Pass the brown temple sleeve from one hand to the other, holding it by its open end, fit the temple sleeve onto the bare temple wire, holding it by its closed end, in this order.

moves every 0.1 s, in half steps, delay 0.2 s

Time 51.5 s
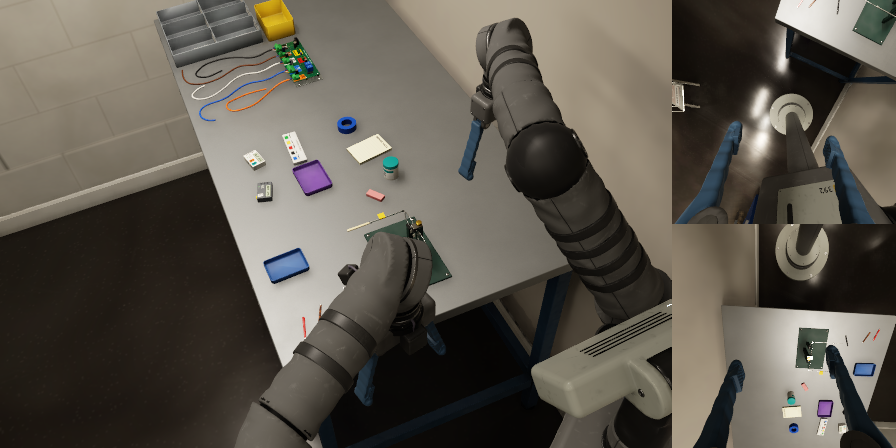C549 R547733489500600500417500444124e546654407 L495730375500600500583500556124e451683306

hold
R500500503
R503502511503498497500
R508502527505496494500
R516504548510492490500
R522506570514486483500e473530538
R528508593516482477500e463542548
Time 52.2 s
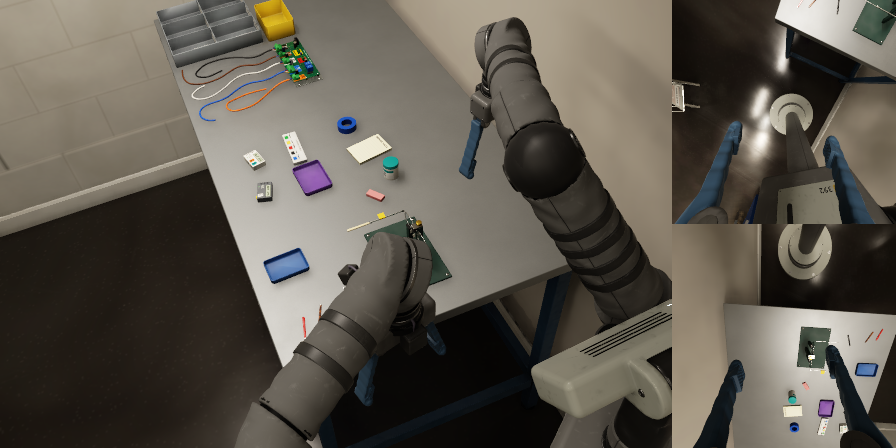C549 R548733491502600501418502443124e545655407 L495730375500600500583500556124e451683306

R535508612520476470500e452556557
R539506630524470462500e451566564
R544502646526464455500e448578569
R543498656525460447500e447592574
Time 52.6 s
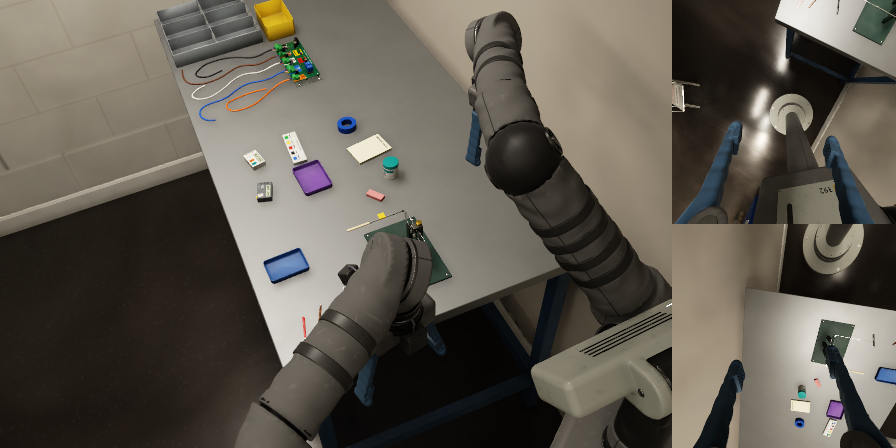C549 R552734506514598511425518436124e541660415 L495730375500600500583500556124e451683306

R540494664525454438500e446606578
R532490670523448431500e447620577
R518488671522442424500e451630575
R500488670517438417500e458640571
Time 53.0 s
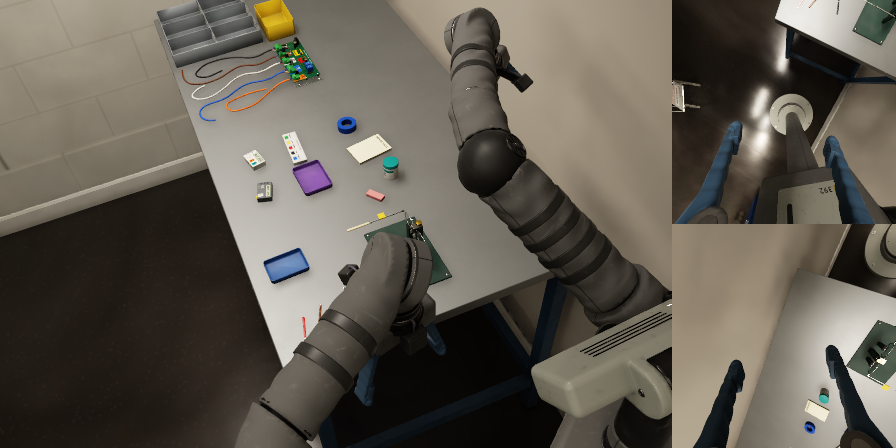C549 R559733531537589528450544426124e533674427 L495730375500600500583500556124e451683306

R478494663513434410500e467648568
R455504656508432406500e475654562
R432520642503430404500e485658554
R411538630498430402500e493658545
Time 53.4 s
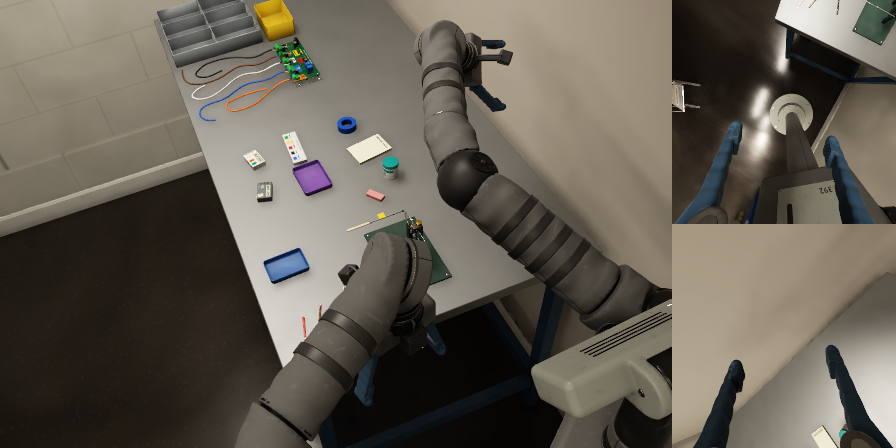C549 R560732557558564550501561421124e527695440 L495730375500600500583500556124e451683306

R392560612493432403500e503656538
R381584594489434404500e511648532
R376604576487436408500e516640524
R380622557485440414500e520630516
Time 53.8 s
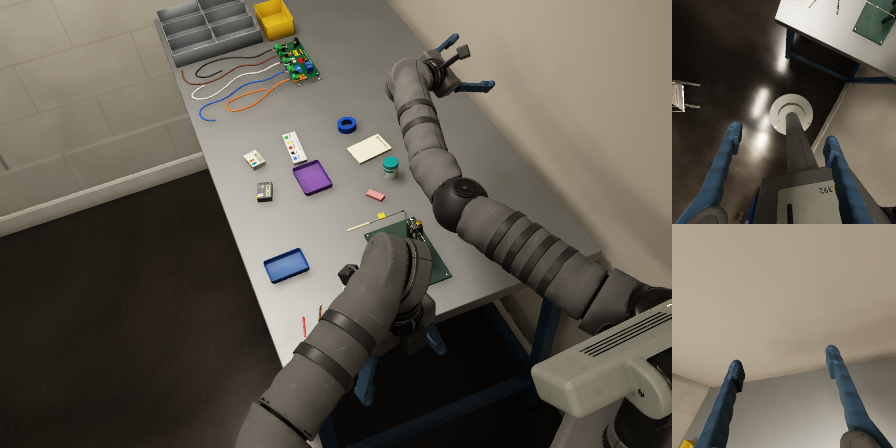C549 R546738578561533572558543431124e526719449 L495730375500600500583500556124e451683306

R388632540483444421500e523618511
R402636526484452430500
R416630514484458441500
R432616505486466451500
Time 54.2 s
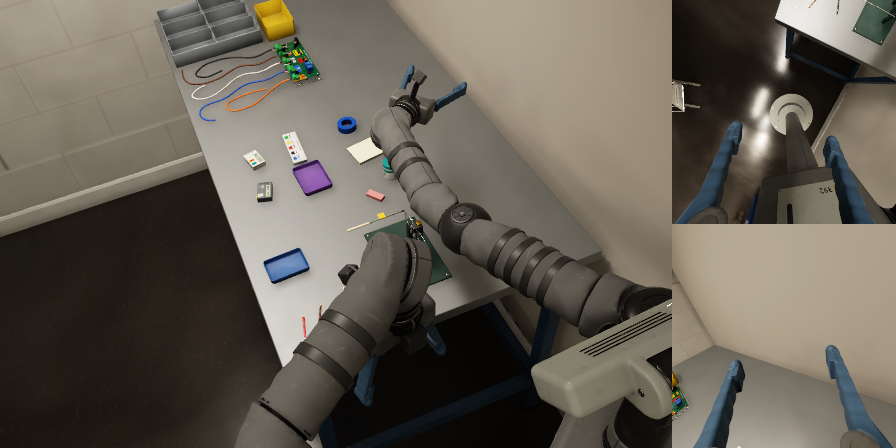C549 R528756587547515587588502452124e530740453 L495730375500600500583500556124e451683306

R448594500489472462500
R466568498492480473500
R482540499
R492520500497494494500
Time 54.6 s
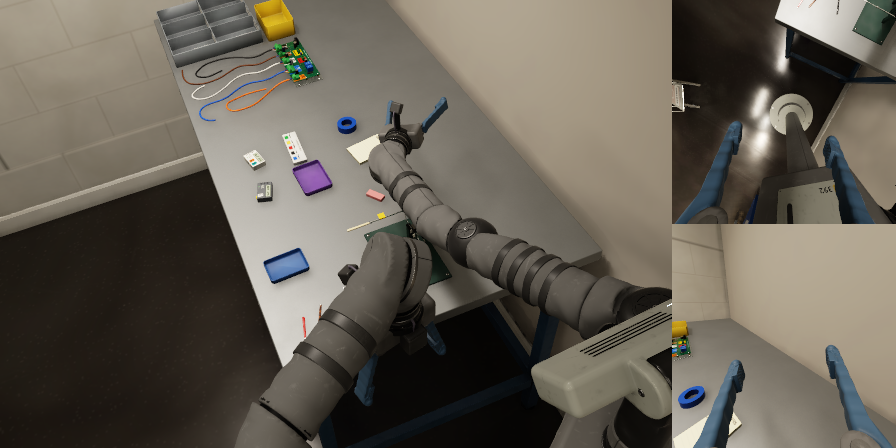C549 R517774587534511594592475470124e534752454 L495730375500600500583500556124e451683306

hold
hold
hold
hold
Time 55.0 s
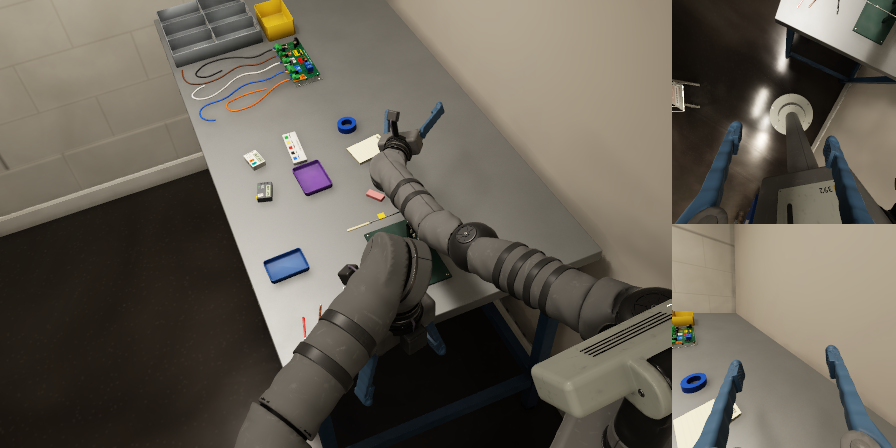C549 R516778587531511595592470474124e535755453 L495730375500600500583500556124e451683306

R500496500501500499500
R502486504503500494500
R506468511507498487500
R510442518511498477500
R516416526516496468500
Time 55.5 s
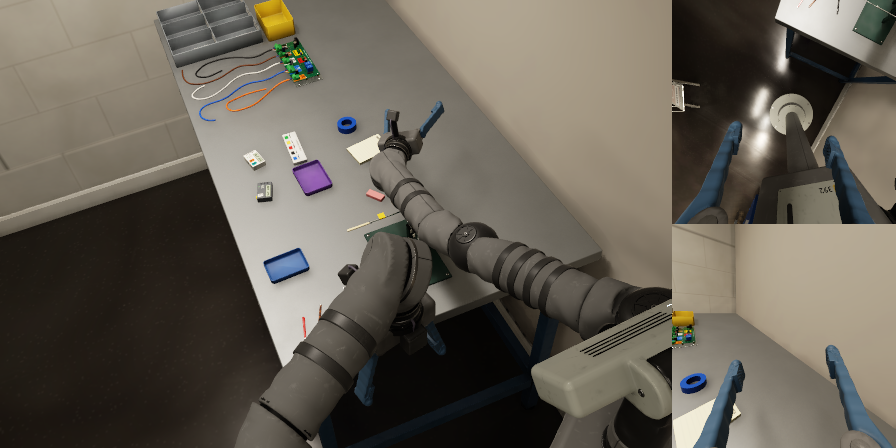C549 R516777588530510595591469474124e535755453 L495730375500600500583500556124e451683306

R516390529521496457500
R515368531527496445500
R512346528532496434500
R505330524536498424500
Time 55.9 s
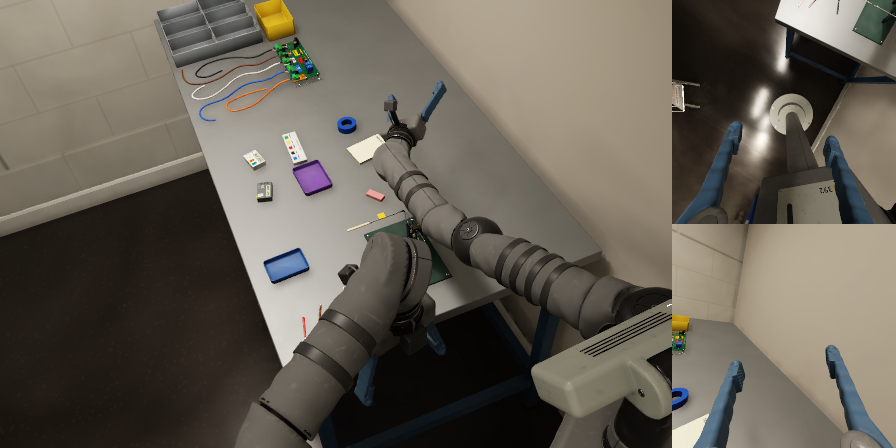C549 R518764592529496596585455472124e536753456 L495730375500600500583500556124e451683306

R495320517538500415500
R482314508542502405500
R467320497544506398500
R451330485546508390500
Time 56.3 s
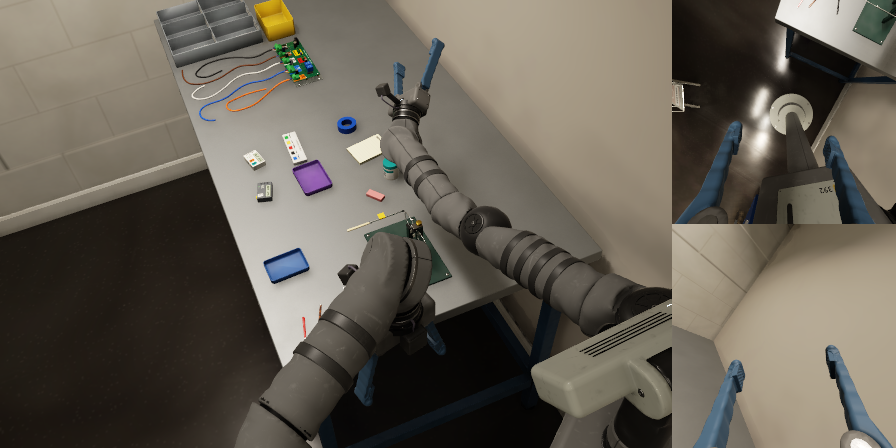C549 R519736595521468592561430462124e541751460 L495730375500600500583500556124e451683306

R436348475549514384500
R424372467550518380500
R411402463551522375500e552490532
R404436462553524374500
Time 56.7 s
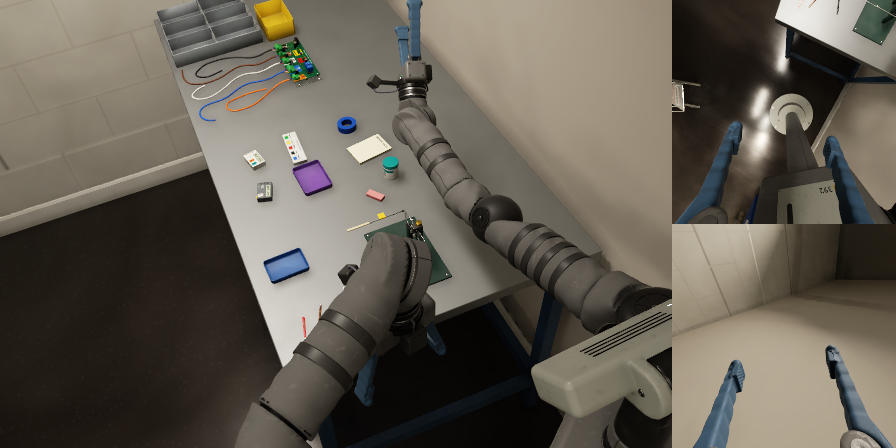C549 R511709593497440580511420441124e546748464 L495730375500600500583500556124e451683306

R404470465553526374500
R408506469554528375500
R417534477554528378500
R430560487554528381500
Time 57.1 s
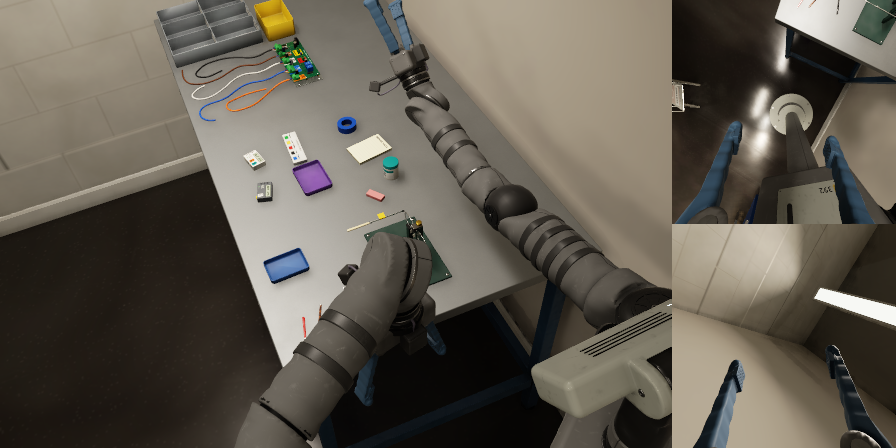C549 R497698588463433565455452425124e554746469 L495730375500600500583500556124e451683306

R446582496552528387500
R463598504549526392500
R479608511546524398500
R495610517544520407500
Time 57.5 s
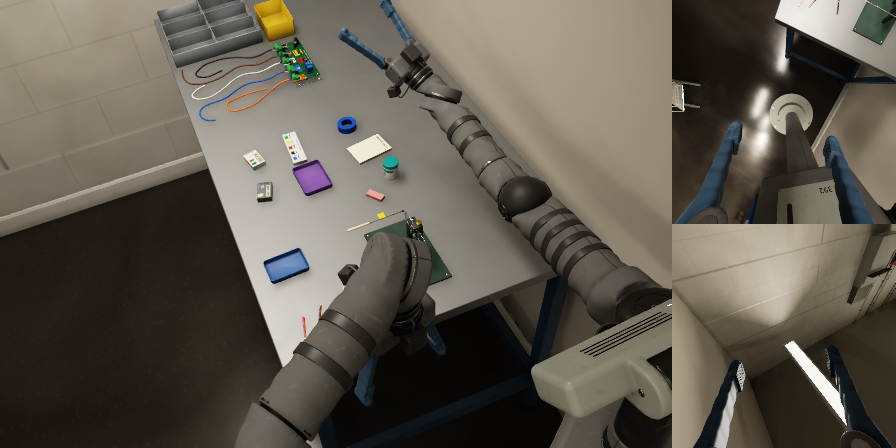C549 R485707585434450556430513429124e561745472 L495730375500600500583500556124e451683306

R508608521540518414500
R518600522535514425500
R523590522529512434500
R525576520524510446500
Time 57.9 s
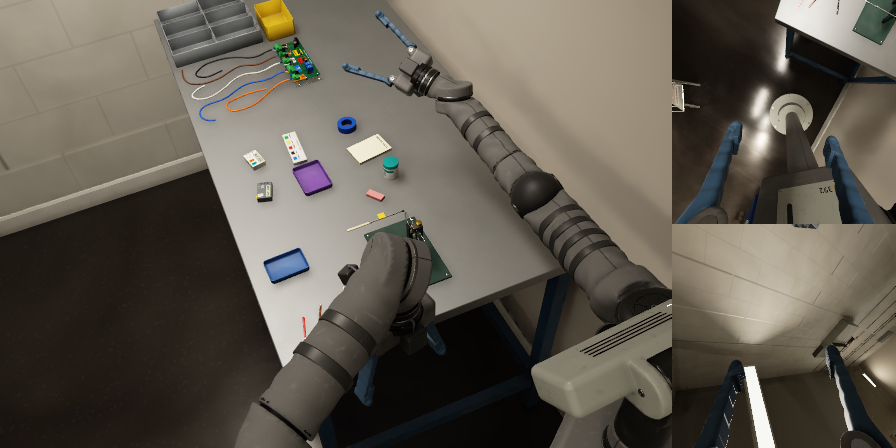C549 R484724588421474555442562447124e567744474 L495730375500600500583500556124e451683306

R523560516518508457500
R519544512513506468500e521496506
R512528508508504480500
R507514504504502490500
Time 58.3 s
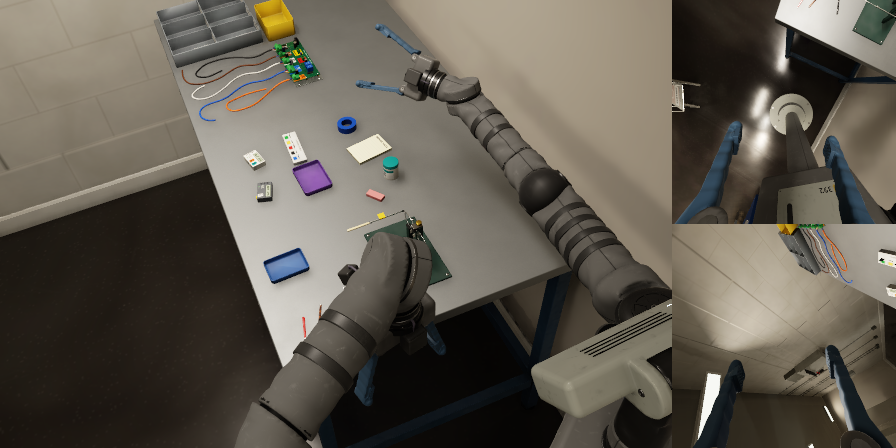C549 R488736591419490557462583460124e571744475 L495730375500600500583500556124e451683306

hold
hold
hold
hold
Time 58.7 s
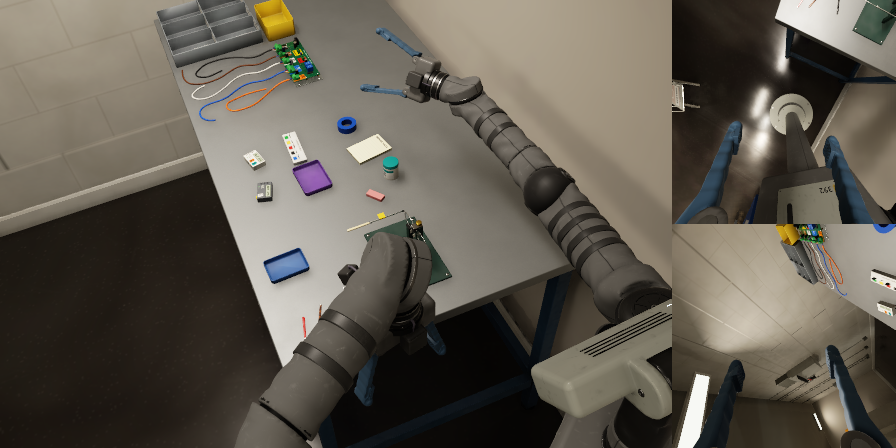C549 R489739591419494558466586462124e573744476 L495730375500600500583500556124e451683306

R493498496501498499500
R472492480505492494500
R435482450514482488500
R390474410525468479500
R347470365537454469500
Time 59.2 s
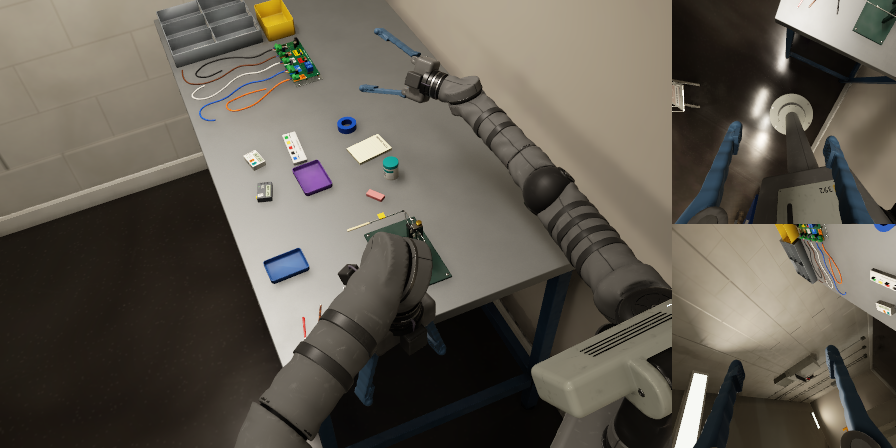C549 R487738590418494556469587463124e573743476 L495730375500600500583500556124e451683306

R315470315547440459500
R299480267558428450500
R299500226566416444500
R315526194573408437500
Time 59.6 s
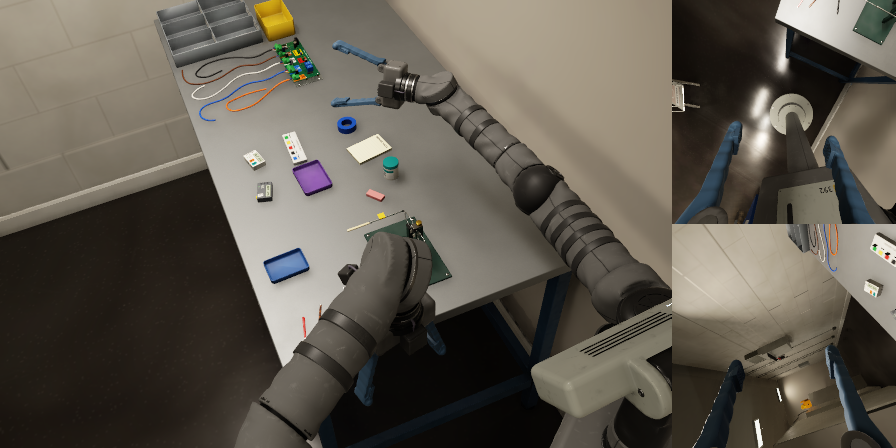C549 R463734568406500534492597477124e568741475 L495730375500600500583500556124e451683306

R346554176579402431500
R390582174583398427500
R438608192584398422500
R487626224582400421500
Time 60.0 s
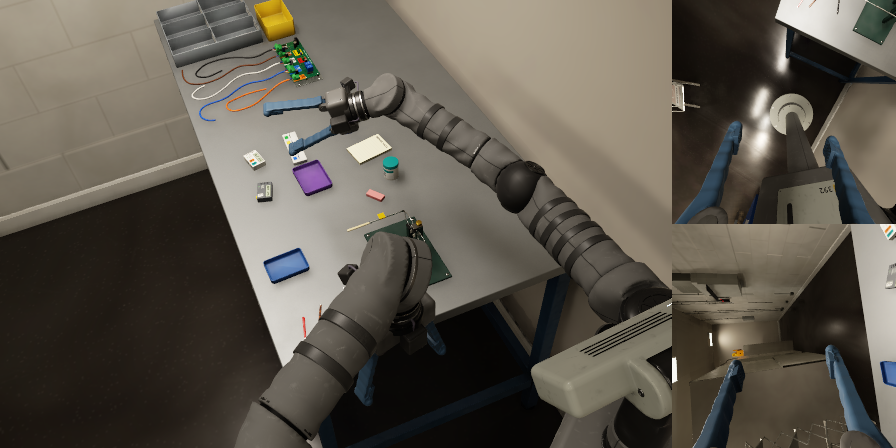C549 R434738521405529491526594522124e559735472 L495730375500600500583500556124e451683306

R533632270581404420500
R567628318575412420500
R589614367570422423500
R601596411561434426500
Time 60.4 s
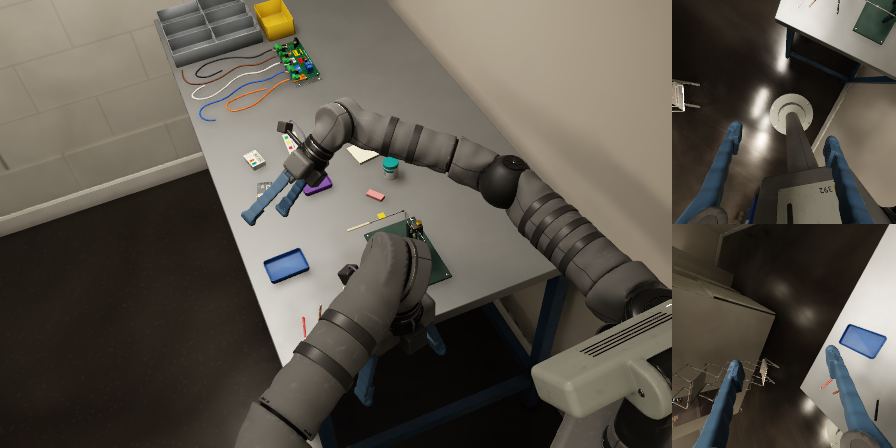C549 R431757478438573472533557575124e549726468 L495730375500600500583500556124e451683306

R602574445555446433500
R594556470546458442500
R579538486535468454500
R561524497526478464500
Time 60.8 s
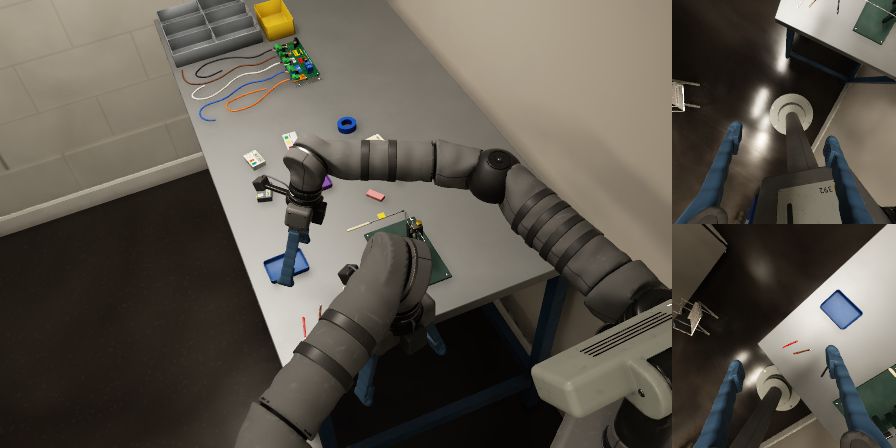C549 R446772463479597486515517597124e543716463 L495730375500600500583500556124e451683306

R538512500516486477500
R520506499
hold
hold
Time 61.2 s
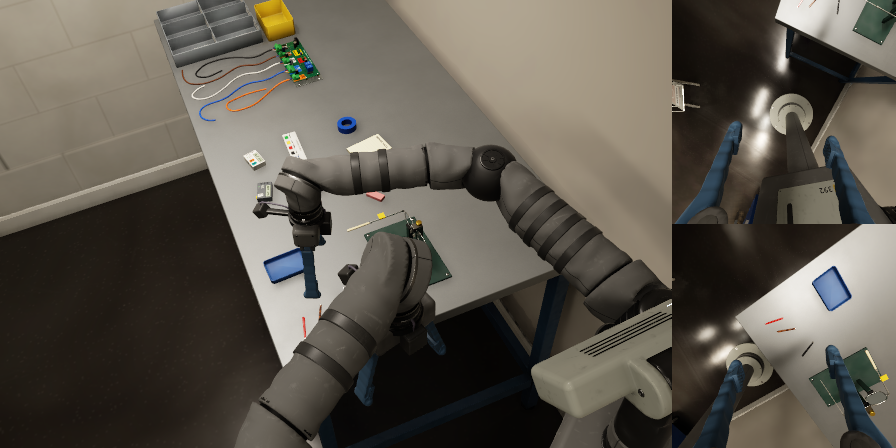C549 R455776462498600499505501600124e540711459 L495730375500600500583500556124e451683306

hold
R497522503499500499460 L500500500508496500460
R493548504500500500460 L500500503518492498460
R489584506500500500460 L500500503528486496460
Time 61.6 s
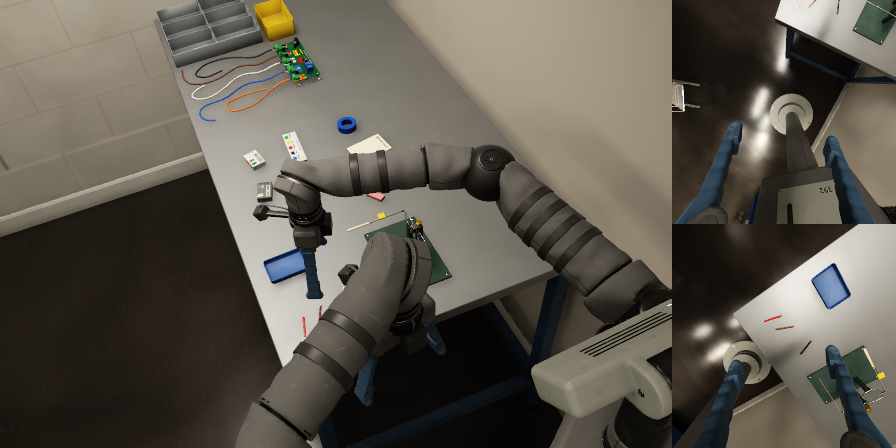C549 R455776462500600500504500600124e539710459 L495730375500600500583500556124e451683306

R485610508 L500500506534484496460
R483626509500502500500 L500498506538480495460
R483630509500502500463 L500498506541480495460
R486624506 L500498506539480493460
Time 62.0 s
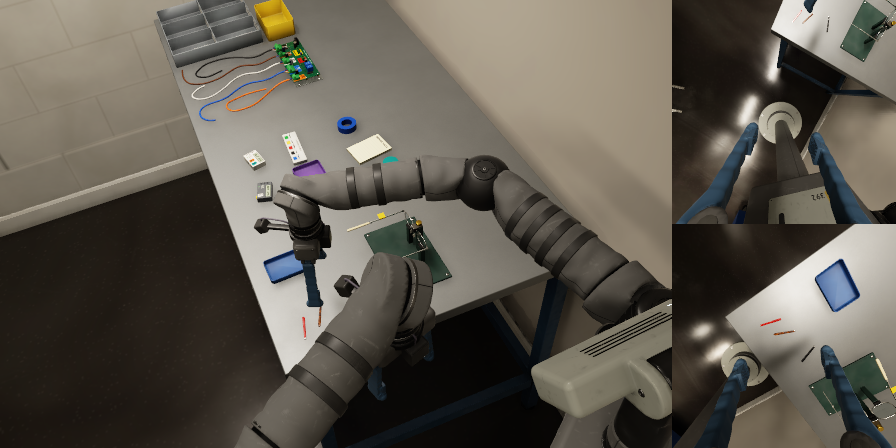C549 R454789463500600500504500600098e537716459 L495730375501599515579490561073e447687302

R490610505 L502498504539482493480
R493588504 L500498506535484492500
R496562504 L500498503532488492500
R499536501 L499498501521492492500
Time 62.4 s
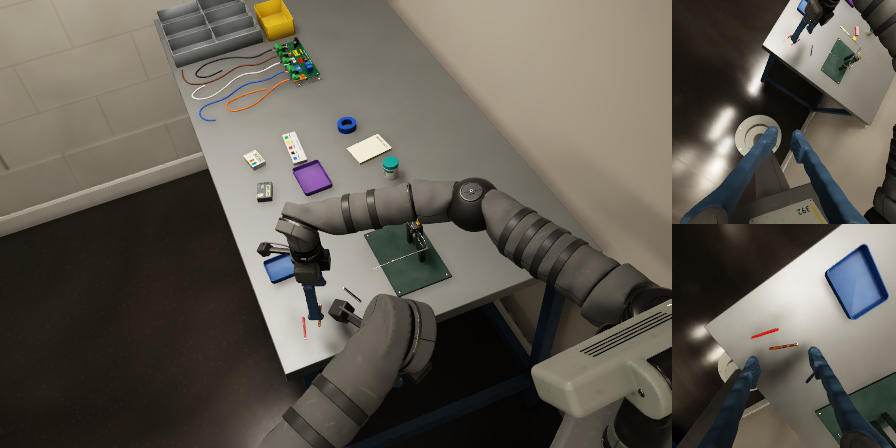C549 R452809464501600500505500600074e533728457 L495730376501593536571474565020e443694294

L500500500
R500506500 L501500501504498498500
hold
L500500500
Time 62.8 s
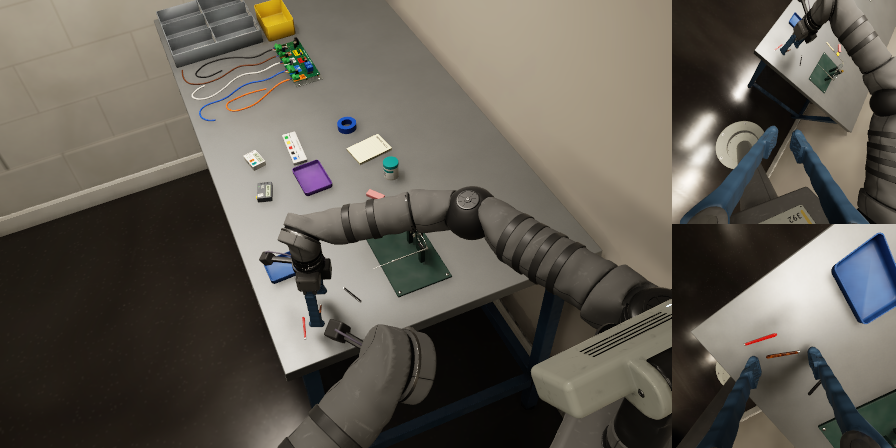C549 R451815464500600500505500600074e533733456 L495729377503588547567463565020e440699288

hold
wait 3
R501516499
R503530497
R504538496
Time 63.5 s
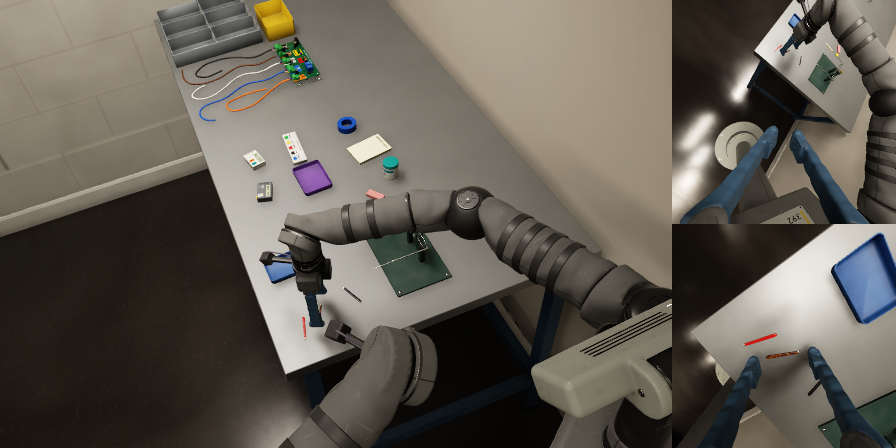C549 R451815464500600500505500600074e533733456 L495729377502588548567463565020e440700288

R503534497
R501526499
R500520500
R499512501
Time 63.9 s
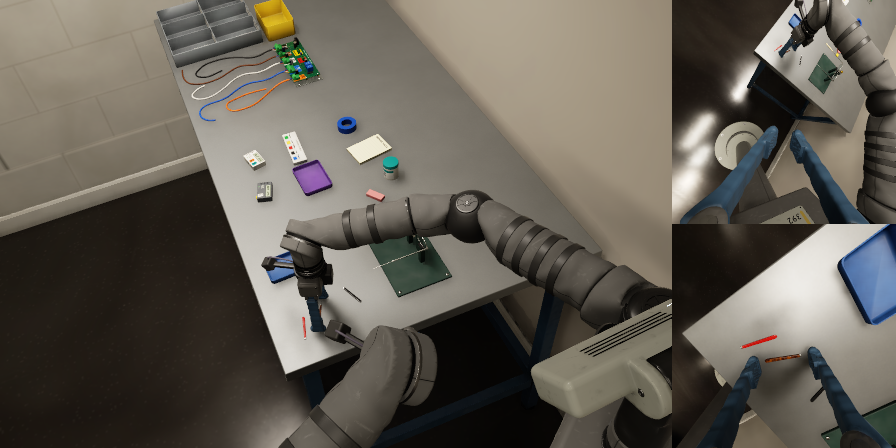C549 R452820464500600500505500600074e533735456 L495729377502588547567463565020e440700288

hold
hold
R499506501
R499502501500500500490
R499502501500500500490
R499502501500500500490
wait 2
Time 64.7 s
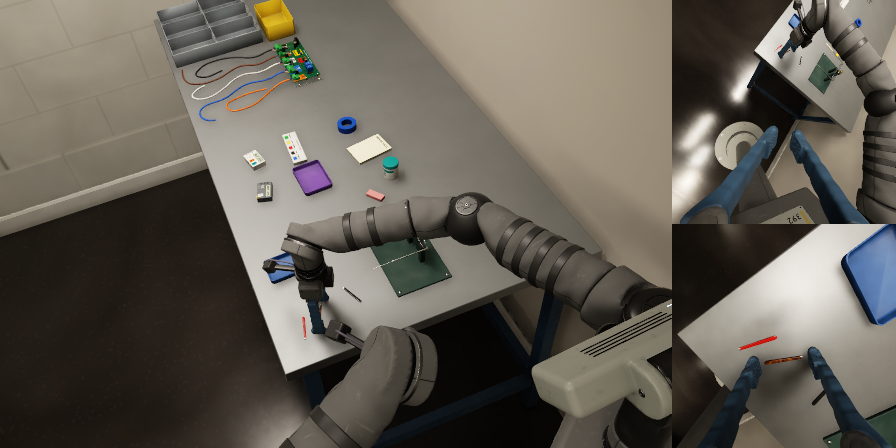C549 R452821463500600500505500600073e532736456 L495729377502588547567463565020e440700288

R500502500500500500489
hold
hold
hold
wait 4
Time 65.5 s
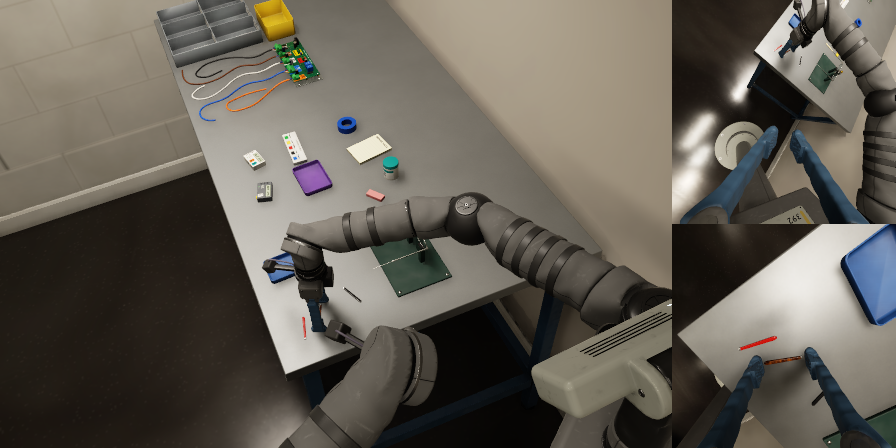C549 R452821464500600500505500600064e532736456 L495729377502588547567463565020e440700288

hold
hold
R500496500500500500496
R500490500
R500486500500510500500
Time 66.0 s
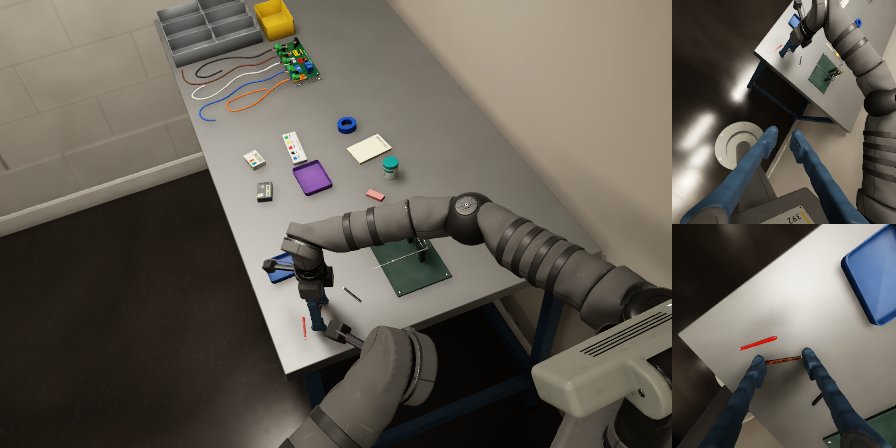C549 R452821463500600500505500600057e532736456 L495729377502588547567463565020e440700288

R499486499500522500500
R497486497500534500500
R494486495500542497500
R491486492500546497500
